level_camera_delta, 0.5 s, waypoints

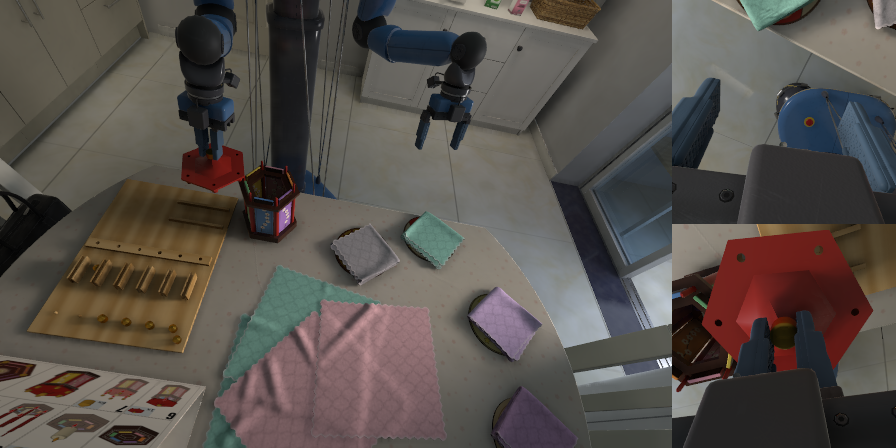R -200 521 539, -4 98 -17, -98 -1 21, 20. L 356 525 667, 4 97 -26, -99 0 -16, 94. Base. Camera 768, 13 81 58, 99 -15 0

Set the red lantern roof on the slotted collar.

R616476496500480499480 L500500500 B500500500
